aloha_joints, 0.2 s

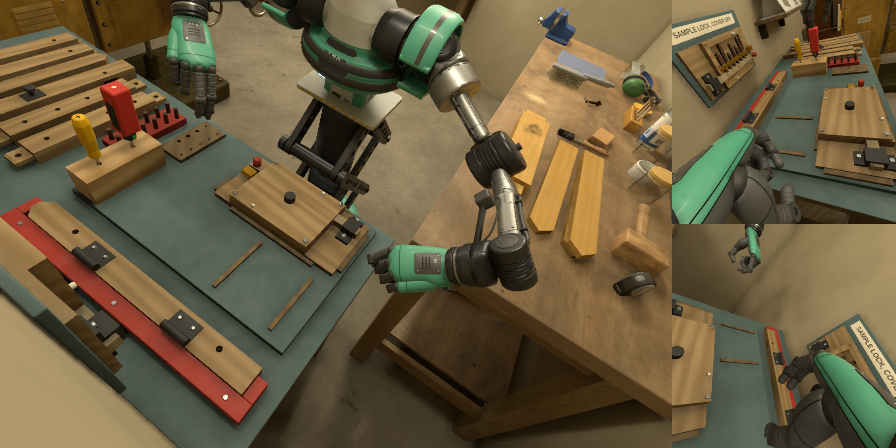R joints 102 49 -78 111 86 -63 9, 505 -61 1092, 15 -1 -99, 59 80 9, 51, tips 15 16 124, 23 82 125, 7 81 125, -9 40 66, -21 39 59. L joints 64 59 -35 61 107 -99 -48, 504 403 989, -28 -23 -93, -57 82 -3, 12, tips 18 -28 107, 18 -66 108, 7 -44 74, -10 -40 66, -21 -39 59. Torso joints 249. Base. Camera 907 410 1515, -61 -20 -77, -54 82 21
[1.118, 1.029, -0.611, 1.062, 1.862, -1.731, -0.845, 0.12, 0.018, -0.028, 0.107, 0.018, -0.066, 0.108, 0.007, -0.044, 0.074, -0.010, -0.040, 0.066, -0.021, -0.039, 0.059, 1.787, 0.856, -1.361, 1.930, 1.499, -1.106, 0.157, 0.53, 0.015, 0.016, 0.124, 0.023, 0.082, 0.125, 0.007, 0.081, 0.125, -0.009, 0.040, 0.066, -0.021, 0.039, 0.059, 0.249, 0.000, 0.000, 0.000]

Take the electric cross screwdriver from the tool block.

[1.118, 1.030, -0.611, 1.063, 1.862, -1.731, -0.845, 0.13, 0.018, -0.028, 0.107, 0.018, -0.065, 0.108, 0.007, -0.044, 0.074, -0.010, -0.040, 0.066, -0.022, -0.039, 0.058, 1.823, 0.896, -1.348, 1.913, 1.485, -1.185, 0.263, 0.60, 0.015, 0.010, 0.124, 0.023, 0.083, 0.125, 0.007, 0.084, 0.125, -0.009, 0.040, 0.066, -0.021, 0.039, 0.059, 0.249, 0.000, 0.000, 0.000]
